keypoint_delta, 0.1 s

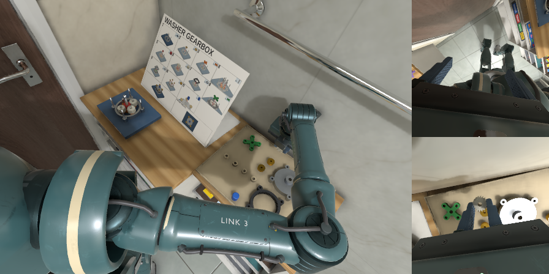R 301 601 394, 18 97 18, 72 0 -69, 25. L -593 226 286, 0 100 0, 100 0 2, 110. Base. Camera 679, 6 82 57, 100 -8 0

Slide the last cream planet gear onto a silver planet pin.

R463483489514499492493499503 L500500500 B500500500
